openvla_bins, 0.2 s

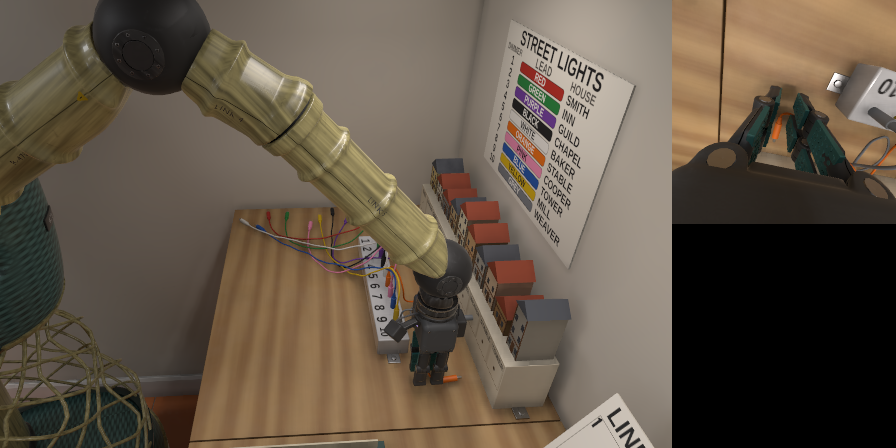R 159 255 843, 1 82 57, -7 -57 82, 19. Base. Camera 718, 1 -83 -55

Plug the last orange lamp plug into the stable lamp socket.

127 126 126 128 128 128 43 128 128 128
